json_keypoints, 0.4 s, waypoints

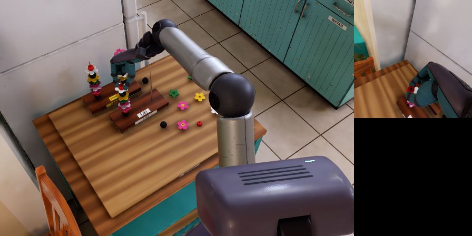R 633 23 260, -18 33 -93, 84 54 3, 8, tips 15 28 125, 16 57 126, 7 45 63, -10 43 56, -22 42 51. Base. Camera -91 335 1141, 47 -35 -81, -58 -82 2
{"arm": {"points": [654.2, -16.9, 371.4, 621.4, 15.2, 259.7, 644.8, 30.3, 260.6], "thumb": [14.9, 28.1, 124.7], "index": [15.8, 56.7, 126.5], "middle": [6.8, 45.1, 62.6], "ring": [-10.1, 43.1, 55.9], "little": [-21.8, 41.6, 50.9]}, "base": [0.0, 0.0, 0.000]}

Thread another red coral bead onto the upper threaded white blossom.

{"arm": {"points": [685.7, -35.6, 375.9, 658.4, 0.5, 264.3, 675.8, 10.4, 265.1], "thumb": [15.9, 40.0, 121.9], "index": [17.7, 44.4, 122.5], "middle": [6.8, 45.1, 62.4], "ring": [-10.2, 43.4, 55.7], "little": [-21.4, 41.6, 50.9]}}
